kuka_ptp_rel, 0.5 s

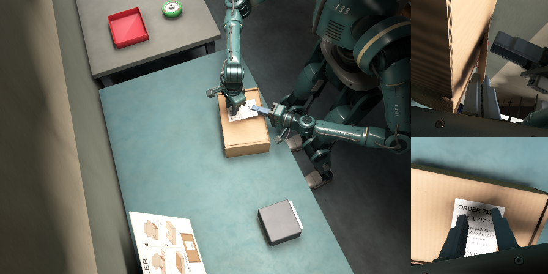R joints 72 6 -87 75 68 -85 58, 481 34 115, 7 0 -100, 20 -98 1, 33. L joints -10 34 -32 112 103 -11 14, 395 61 104, 65 -74 -13, 17 -3 99, 0. Torso joints 470. Base. Camera 712 774 1290, -7 -49 -87, -94 31 -10

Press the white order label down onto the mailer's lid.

R: PTP_REL {A1 -1.95, A2 -0.69, A3 -1.07, A4 -2.35, A5 -1.39, A6 2.24, A7 -0.93}
L: PTP_REL {A1 0.14, A2 0.07, A3 -0.07, A4 -0.06, A5 0.04, A6 0.03, A7 0.12}
L: GRIP(0.0)
